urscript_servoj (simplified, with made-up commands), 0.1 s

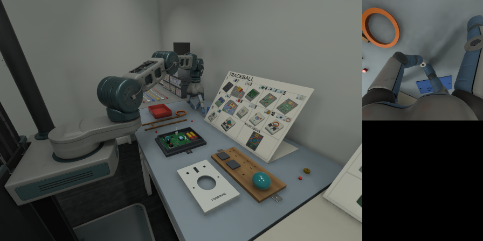R joints -1 -31 66 39 0 74 36, 685 289 831, 0 0 -100, 100 -7 0, 8, tips 0 -12 157, 111 0 148, 0 15 157, -111 0 148. Torso joints 551. Base. Camera 185 -572 1224, 37 81 -45, 90 -43 -2
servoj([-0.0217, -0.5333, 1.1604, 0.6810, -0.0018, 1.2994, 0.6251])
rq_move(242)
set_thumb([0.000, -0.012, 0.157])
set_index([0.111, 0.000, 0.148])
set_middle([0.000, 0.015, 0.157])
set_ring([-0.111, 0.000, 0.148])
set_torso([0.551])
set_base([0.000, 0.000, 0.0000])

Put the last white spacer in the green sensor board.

servoj([0.0059, -0.5658, 1.1299, 0.7131, -0.0019, 1.2970, 0.6302])
rq_move(255)
set_thumb([0.000, -0.009, 0.156])
set_index([0.112, 0.000, 0.147])
set_middle([0.000, 0.010, 0.155])
set_ring([-0.112, 0.000, 0.148])
set_base([0.000, 0.000, 0.0001])
